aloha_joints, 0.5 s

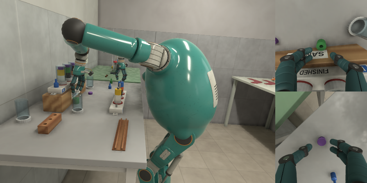R joints 84 68 -63 82 -92 87 42, 562 -329 49, 0 0 -100, -99 17 0, 47, tips 0 -33 145, 12 31 147, -12 31 147. L joints 113 75 -97 111 -91 70 168, 507 243 88, 17 5 -98, -29 96 0, 46, tips 0 32 146, 12 -31 147, -12 -31 147. Torso joints 435. Base. Camera -241 977 386, 41 -87 -28, -89 -45 7
[1.968, 1.301, -1.684, 1.937, -1.580, 1.221, 2.925, 0.37, 0.000, 0.032, 0.146, 0.012, -0.031, 0.147, -0.012, -0.031, 0.147, 1.470, 1.192, -1.092, 1.436, -1.613, 1.516, 0.738, 0.37, 0.000, -0.033, 0.145, 0.012, 0.031, 0.147, -0.012, 0.031, 0.147, 0.435, 0.000, 0.000, 0.000]

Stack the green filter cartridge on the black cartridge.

[1.919, 1.266, -1.737, 1.927, -1.650, 1.143, 2.962, 0.37, 0.000, 0.033, 0.146, 0.012, -0.031, 0.147, -0.012, -0.031, 0.147, 1.470, 1.193, -1.091, 1.437, -1.613, 1.516, 0.738, 0.37, 0.000, -0.032, 0.146, 0.012, 0.031, 0.147, -0.012, 0.031, 0.147, 0.434, 0.000, 0.000, 0.000]
